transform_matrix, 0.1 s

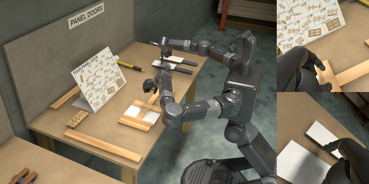R 650 -442 65, 0 -1 -100, 4 -100 1, 96, tips 15 -13 123, 23 103 125, 6 106 126, -10 40 66, -21 40 59. L 514 124 134, 1 -29 -96, -100 1 -1, 17, tips 15 -24 124, 15 -69 125, 6 -43 74, -10 -41 66, -22 -39 59. Base. Camera -36 1428 1100, 36 -74 -57, -89 -45 1
right matrix: 0.999 0.044 0.000 0.650 0.044 -0.999 -0.006 -0.442 0.000 0.006 -1.000 0.065; gripper: 0.096; thumb: 0.015 -0.013 0.123; index: 0.023 0.103 0.125; middle: 0.006 0.106 0.126; ring: -0.010 0.040 0.066; little: -0.021 0.040 0.059
left matrix: -0.015 -1.000 0.007 0.514 -0.958 0.012 -0.287 0.124 0.287 -0.011 -0.958 0.134; gripper: 0.017; thumb: 0.015 -0.024 0.124; index: 0.015 -0.069 0.125; middle: 0.006 -0.043 0.074; ring: -0.010 -0.041 0.066; little: -0.022 -0.039 0.059
base: 0.000 0.000 0.000

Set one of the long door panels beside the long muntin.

right matrix: 0.999 0.044 0.000 0.650 0.044 -0.999 -0.006 -0.442 -0.001 0.006 -1.000 0.056; index: 0.024 0.106 0.124
left matrix: -0.015 -1.000 0.007 0.514 -0.957 0.012 -0.289 0.124 0.289 -0.011 -0.957 0.134; gripper: 0.016; little: -0.021 -0.039 0.059
